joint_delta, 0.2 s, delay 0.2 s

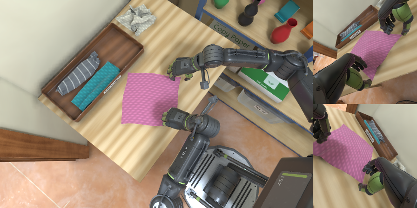R joints 62 45 -60 89 65 -66 9, 572 -210 52, -5 -3 -100, 87 49 -6, 39, tips 15 20 124, 21 74 125, 4 74 125, -13 74 121, -27 76 109. L joints 65 6 -72 97 31 -105 80, 475 -47 64, -7 1 -100, -99 -12 7, 39, tips 15 -20 125, 21 -74 126, 4 -74 125, -13 -74 122, -28 -76 110. Torso joints 380. Base. Camera 454 135 933, 14 -21 -97, -80 -60 1

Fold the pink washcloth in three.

R481489491478506529455499t500500500i500500500m500500500r500500500l500500500 L502511443478504551545499t500500500i500500500m500501500r500500500l500500500 B500500500
